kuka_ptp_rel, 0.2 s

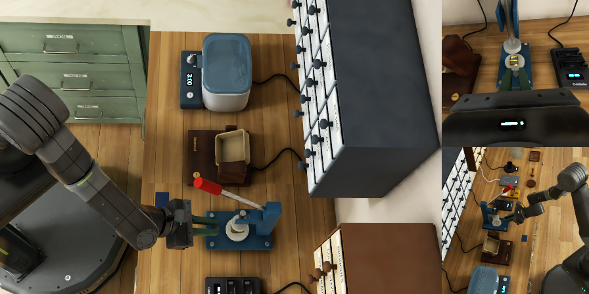R joints 81 45 93 102 34 51, 277 -542 65, 63 -55 -55, -66 -75 0, 14. Torso joints 475. Camera 24 -727 1275, 32 24 -92, 70 -71 5

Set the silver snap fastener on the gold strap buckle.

PTP_REL {A1 -2.43, A2 2.64, A3 -4.09, A4 0.16, A5 -1.92, A6 1.95}
GRIP(9.2)
